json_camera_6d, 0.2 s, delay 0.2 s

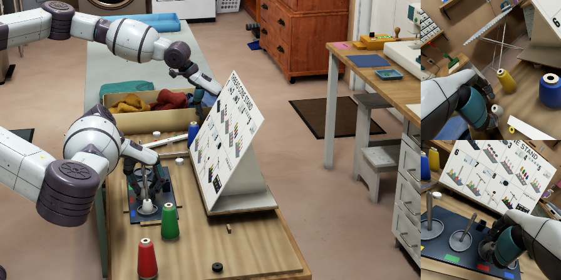R -192 141 1921, 3 90 43, 100 -2 -2, 20, tips 22 37 153, 34 76 154, 8 78 155. L 1 -85 2361, 2 91 41, -99 -4 15, 39, tips 21 -28 153, 33 -88 155, 9 -88 154. Base. Camera 971, -2 -91 -41
{"right": {"position": [-0.192, 0.141, 1.921], "rotation": [0.012, -0.430, 0.903, 0.999, -0.023, -0.025], "gripper": 0.020, "thumb": [0.022, 0.037, 0.153], "index": [0.034, 0.076, 0.154], "middle": [0.008, 0.078, 0.155]}, "left": {"position": [0.001, -0.085, 2.361], "rotation": [-0.150, 0.408, -0.901, -0.988, -0.040, 0.146], "gripper": 0.039, "thumb": [0.021, -0.028, 0.153], "index": [0.033, -0.088, 0.155], "middle": [0.009, -0.088, 0.154]}, "base": [0.000, 0.000, 0.000]}

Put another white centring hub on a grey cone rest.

{"right": {"position": [-0.192, 0.140, 1.921], "rotation": [0.012, -0.430, 0.903, 0.999, -0.023, -0.025], "gripper": 0.033, "thumb": [0.022, 0.029, 0.153], "index": [0.034, 0.086, 0.155], "middle": [0.008, 0.086, 0.155]}, "left": {"position": [0.001, -0.085, 2.361], "rotation": [-0.150, 0.408, -0.901, -0.988, -0.040, 0.146], "gripper": 0.039, "thumb": [0.021, -0.028, 0.153], "index": [0.033, -0.088, 0.154], "middle": [0.009, -0.087, 0.154]}, "base": [0.000, 0.000, 0.000]}
